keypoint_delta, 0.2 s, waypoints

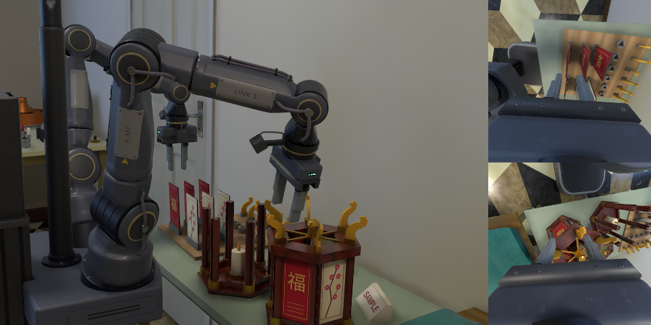R 90 349 1158, -13 96 26, -45 -29 84, 56. L -190 420 1792, 1 100 -1, 88 0 47, 30. Base. Camera 642, 1 22 98, 100 -2 0

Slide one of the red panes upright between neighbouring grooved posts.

R500500500 L494524509500500501500500501 B500500500
